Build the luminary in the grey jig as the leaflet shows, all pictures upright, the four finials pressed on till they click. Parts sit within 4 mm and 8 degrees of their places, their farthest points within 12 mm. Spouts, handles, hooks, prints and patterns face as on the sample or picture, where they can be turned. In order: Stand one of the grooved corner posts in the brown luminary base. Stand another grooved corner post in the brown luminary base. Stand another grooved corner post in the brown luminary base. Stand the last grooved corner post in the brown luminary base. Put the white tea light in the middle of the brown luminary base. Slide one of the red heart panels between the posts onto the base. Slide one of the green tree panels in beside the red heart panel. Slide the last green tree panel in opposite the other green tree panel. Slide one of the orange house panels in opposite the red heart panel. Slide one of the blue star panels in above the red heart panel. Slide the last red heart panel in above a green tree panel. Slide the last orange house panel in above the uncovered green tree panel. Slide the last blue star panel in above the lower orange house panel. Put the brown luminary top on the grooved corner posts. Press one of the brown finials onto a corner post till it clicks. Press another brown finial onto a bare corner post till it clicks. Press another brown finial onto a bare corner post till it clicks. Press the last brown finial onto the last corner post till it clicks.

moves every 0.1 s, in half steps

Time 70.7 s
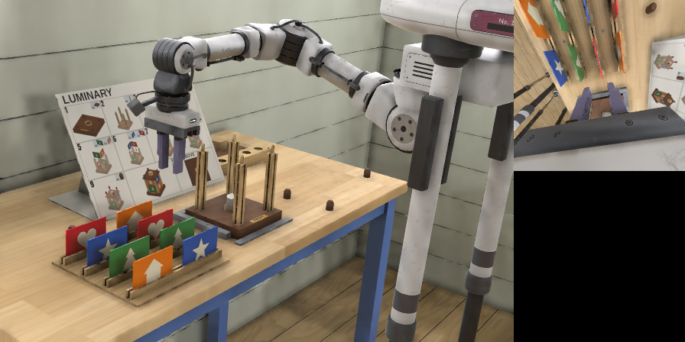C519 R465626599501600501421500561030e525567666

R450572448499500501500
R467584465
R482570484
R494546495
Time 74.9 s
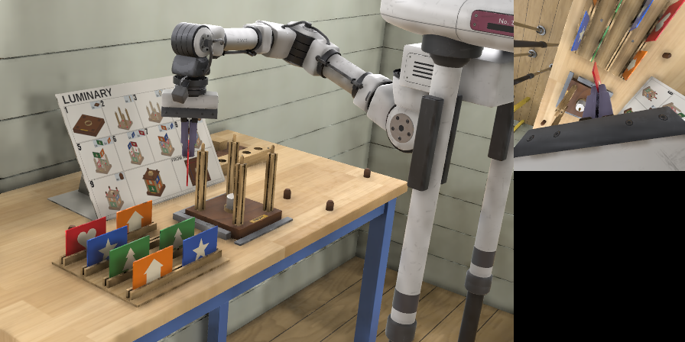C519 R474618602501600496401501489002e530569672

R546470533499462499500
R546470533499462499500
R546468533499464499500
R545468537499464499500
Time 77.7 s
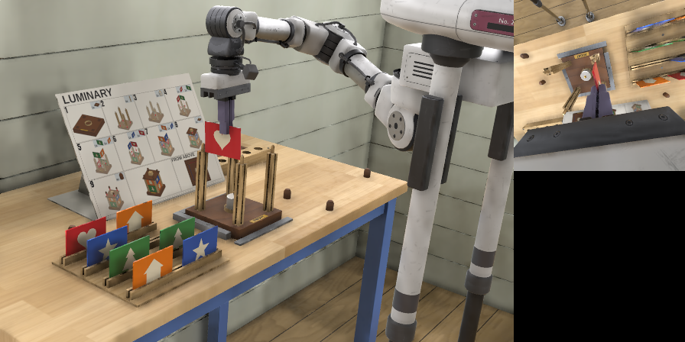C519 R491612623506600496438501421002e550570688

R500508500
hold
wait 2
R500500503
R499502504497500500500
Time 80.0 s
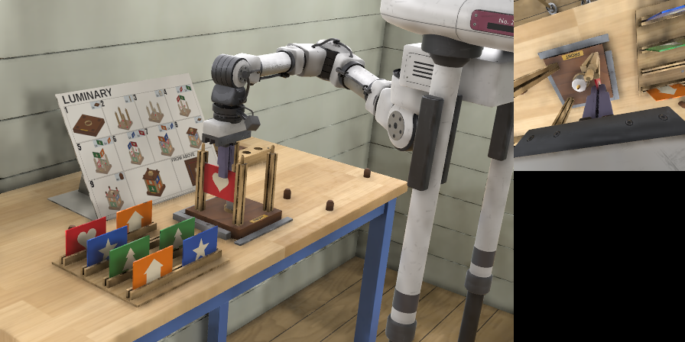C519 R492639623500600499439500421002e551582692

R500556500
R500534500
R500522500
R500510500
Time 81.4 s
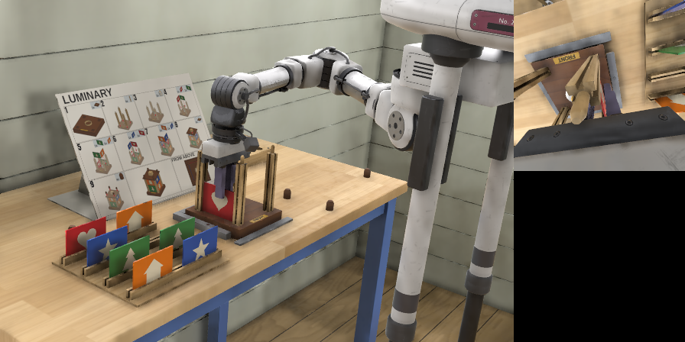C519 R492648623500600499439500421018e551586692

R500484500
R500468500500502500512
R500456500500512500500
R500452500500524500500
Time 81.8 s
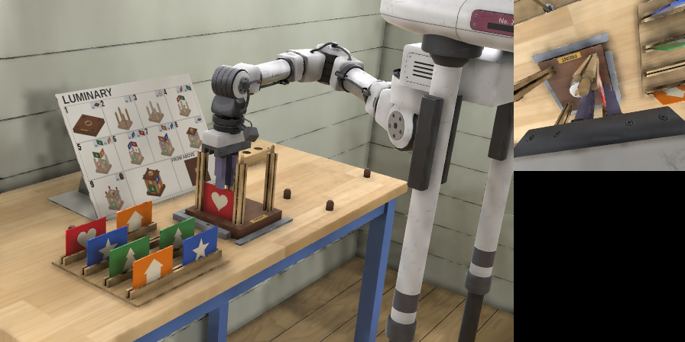C519 R492641623500600499434500425026e551583692

R497452497501532499500
R492458491500538500500
R483474480500540500500
R476492470500540500500
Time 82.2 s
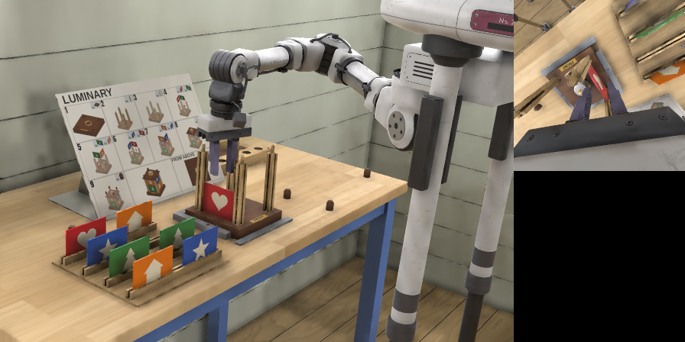C519 R490634620500600499416500445030e549577690

R470504465500538500500
R470510465500538500500
R470510465500540500500
R470510465500540500500
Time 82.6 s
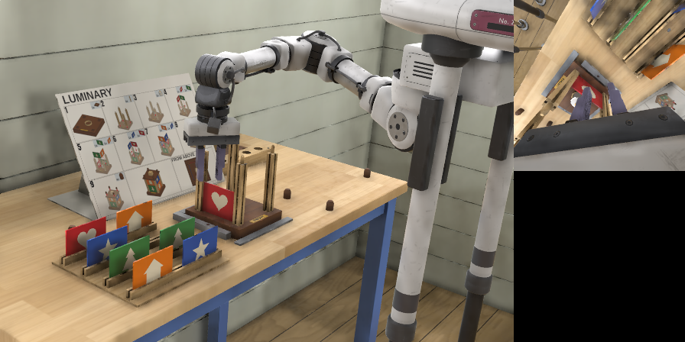C519 R483636613500600500404500472030e541575684

R468510464500540500500
R470512465500540500500
R471512463499540501500
R474510463499540501500
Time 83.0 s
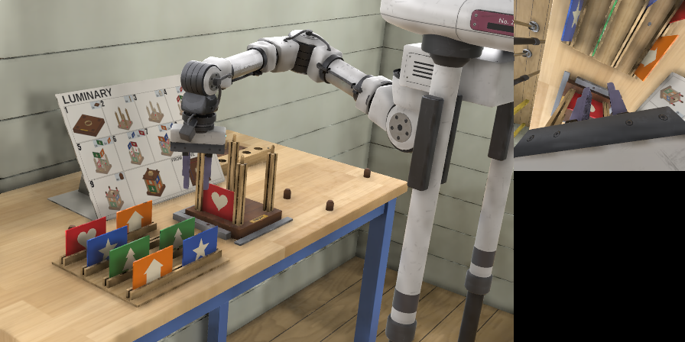C519 R477638605500600499400500501030e533574677

R476510460500540500500
R478510459500538500500
R479512457501538501500
R482512457501540501500
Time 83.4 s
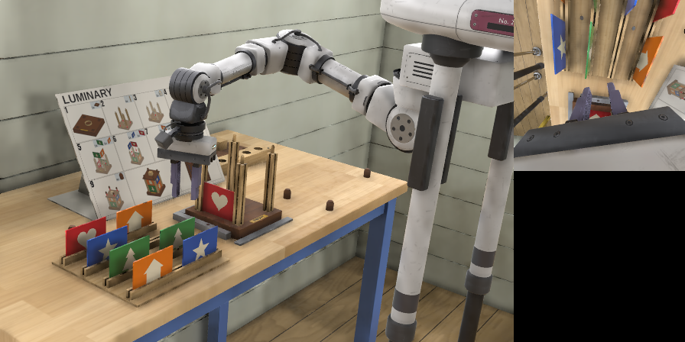C519 R472640596500600500404500529030e526573670

R486510455499540501500
R488510457499540501500
R490510454500538500500
R492510455500536500500
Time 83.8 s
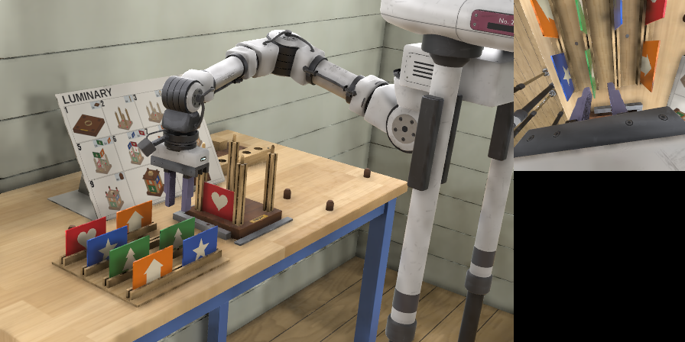C519 R470642588500600500415500553030e520573663

R495510458500522500500
R498508466
R500504479
hold
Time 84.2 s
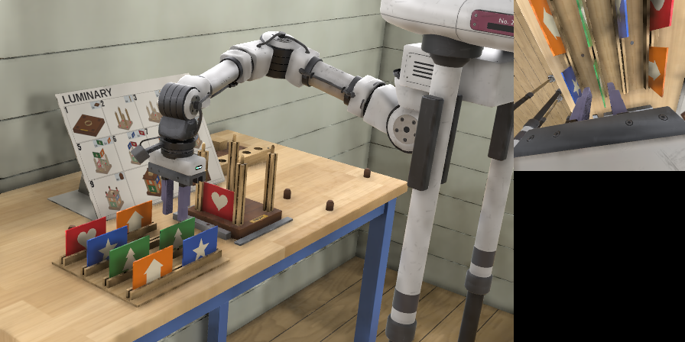C519 R469644581500600500420500561030e516573657

hold
hold
hold
R500508500
R500518500
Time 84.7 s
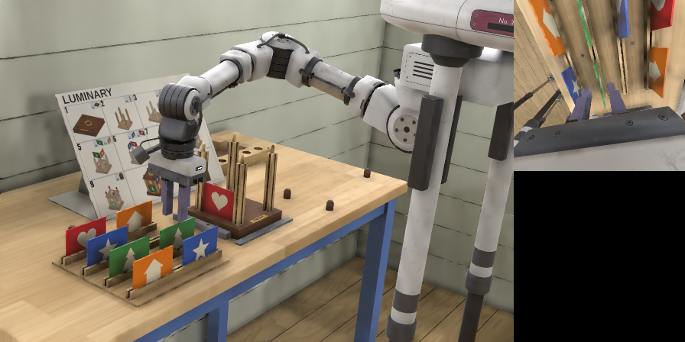C519 R469645581500600500420500560030e516573657

R499532499
R499540499
R500534500
R500524500
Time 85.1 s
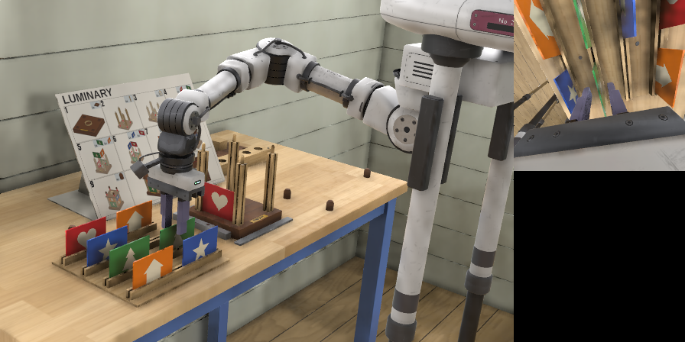C519 R469652581500600500420500560030e515577657

R500512500499502501500
hold
R500500500500500500500
R500500500500500500470
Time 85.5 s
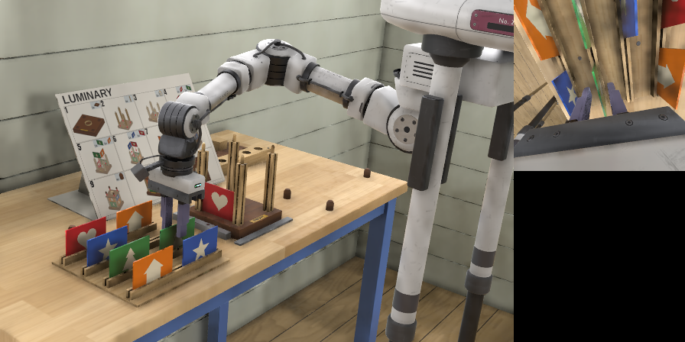C519 R469653581499600500421500561030e515578657

R500500500500500500500
hold
hold
hold
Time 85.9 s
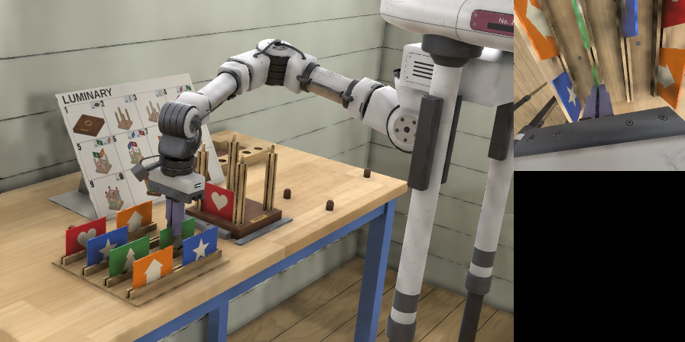C519 R469653581499600500421500561002e515578657

hold
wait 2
R500486500
R500466500
R500438500
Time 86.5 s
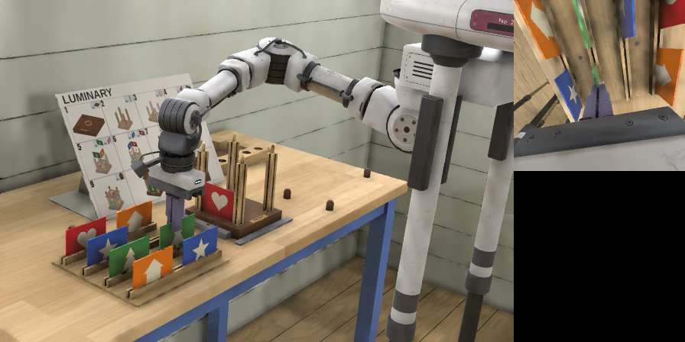C519 R469650581499600500421500561002e516576657

R502418504
R508420524499500501500
R518434546
R527446572497500500500
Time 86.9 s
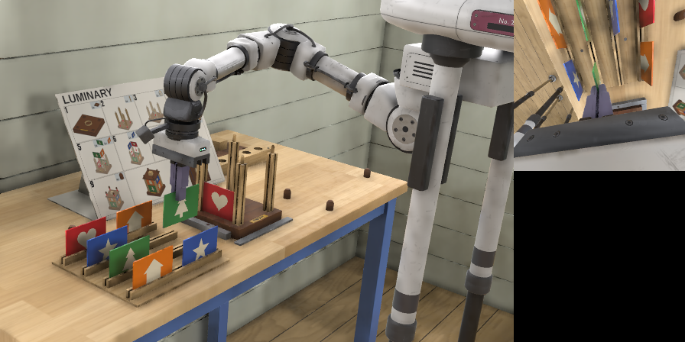C519 R471634586498600499421499561002e521568662

R535454587497500500500
R537456594
R538456596499500501500e578494569
R537458594497500500500e573524571
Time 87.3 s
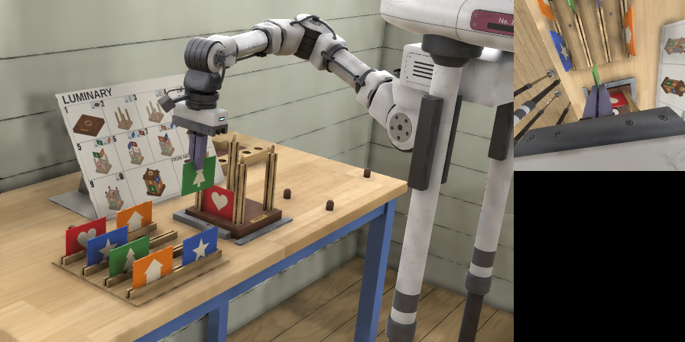C519 R478624605497600497421499561002e537565677

R537458594497500500500e575528567
R535458596499500501500e578516556
R537456594499500501500e583502548
R535458590
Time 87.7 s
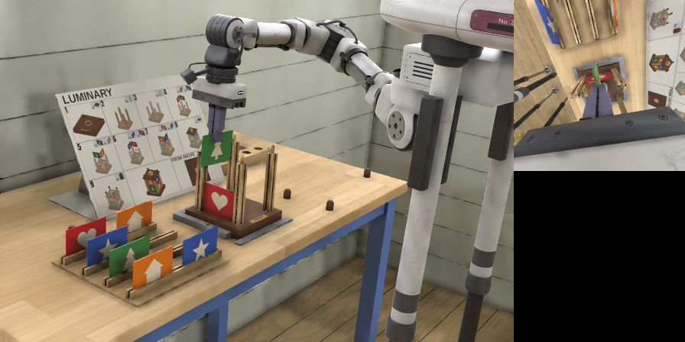C519 R486615625496600495421500561002e554569689

R533462583497500500500
R525472562
R515482540500500500500
R507492517
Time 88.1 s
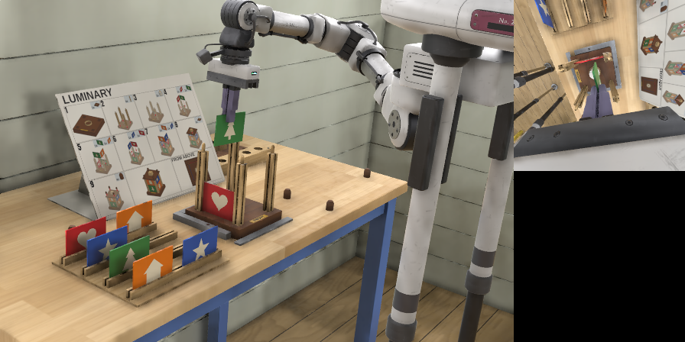C519 R492609638495600493421500561002e566569694

hold
hold
R492502506
R484502512501500501500
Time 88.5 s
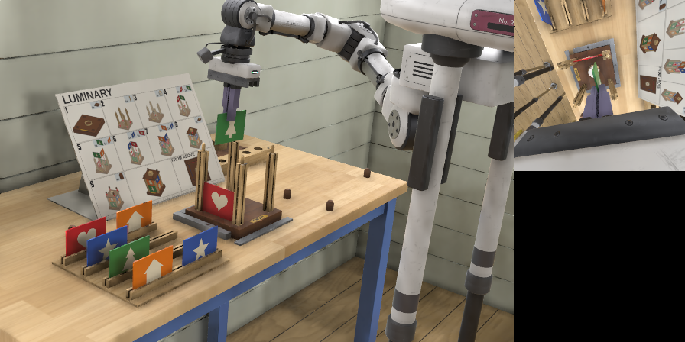C519 R492609639495600494421500561002e566569694

R477504517
R475504516
R479504511
R486504506
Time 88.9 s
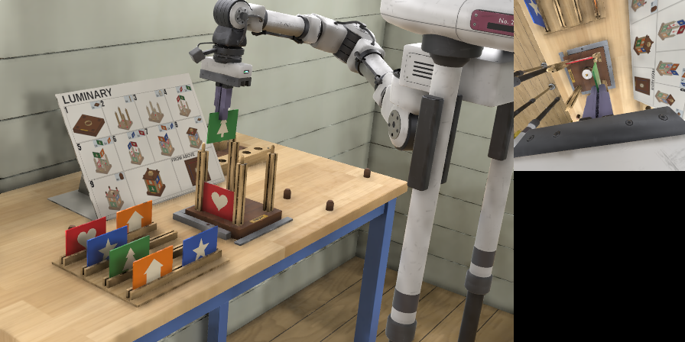C519 R487609642495600494421499561002e564570694

R493508502
R497508500
R500510500
R500510500
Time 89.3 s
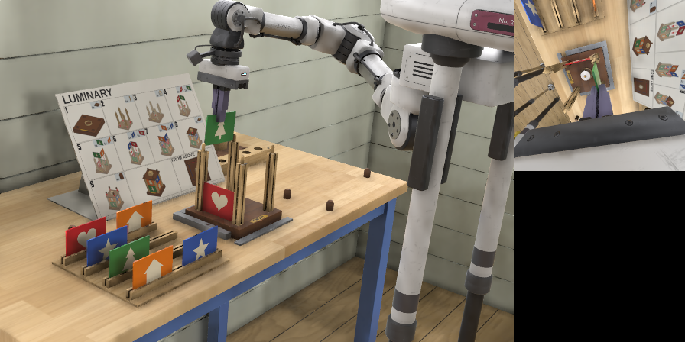C519 R486611643495600495421499561002e563570694

R500510500
R500508500
hold
hold
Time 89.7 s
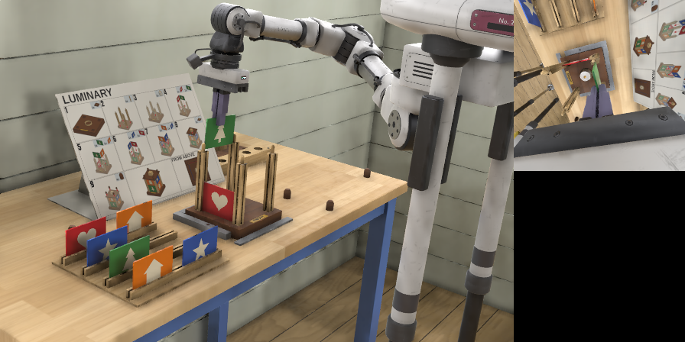C519 R486613643495600495421499561002e563571694

hold
R503500500
R506502503
R504504501
R501506501
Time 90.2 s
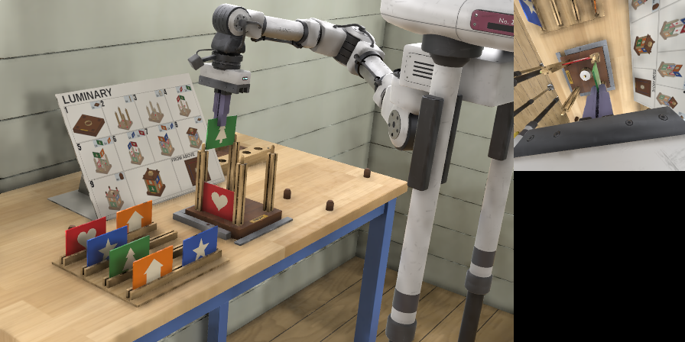C519 R487613643495600495421499561002e564571695

R500508500
R500508500
hold
hold
hold
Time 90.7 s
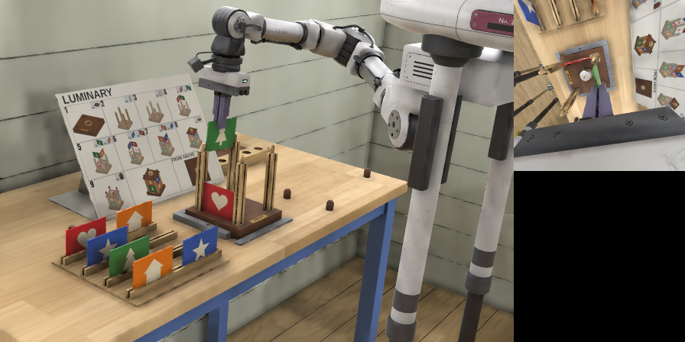C519 R487615643495600495421499561002e564572695

R499506499504500496500
R494514497508500494500
R494522497508500494500
R497534497504500496500
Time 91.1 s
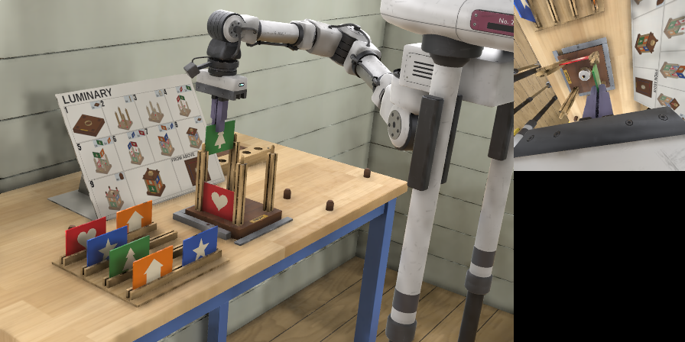C519 R486617642498600499421499561002e561571693

R500560500503500497500
R500586500
R499602501
R500602500
